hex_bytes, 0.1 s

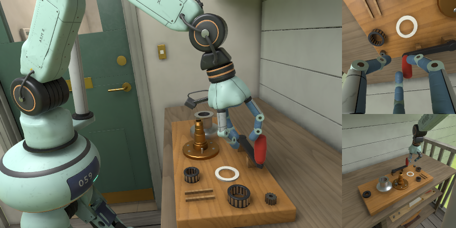R 140 247 460, 24 97 -7, 70 -12 71, 36, tips 0 -26 146, 22 13 147, -23 13 147. Camera 414, -4 34 94, 99 11 0

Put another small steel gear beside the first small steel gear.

75A77D8B97FB7AB7C6BDB800800800800800800800800800
